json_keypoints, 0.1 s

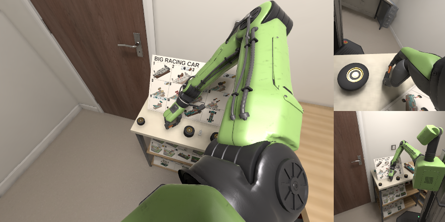R 362 -280 16, 0 0 -100, 15 99 0, 24, tips 15 19 124, 15 74 125, 7 44 67, -10 40 59. Base. Head -38 52. Camera 109 -46 580, 48 -38 -79, -61 -79 0
{"arm": {"points": [362.3, -279.5, 135.6, 358.7, -301.8, 15.6, 365.3, -258.0, 15.5], "thumb": [15.2, 19.4, 124.2], "index": [14.5, 73.6, 125.4], "middle": [6.5, 43.8, 67.1], "ring": [-9.9, 40.4, 59.3]}, "base": [0.0, 0.0, 0.000], "head": [-0.662, 0.909]}

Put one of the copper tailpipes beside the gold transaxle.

{"arm": {"points": [362.4, -279.7, 142.0, 359.9, -294.6, 22.1, 364.2, -265.6, 22.0], "thumb": [17.0, 40.6, 119.4], "index": [17.7, 52.7, 120.5], "middle": [6.5, 43.8, 65.5], "ring": [-9.9, 40.9, 57.6]}}
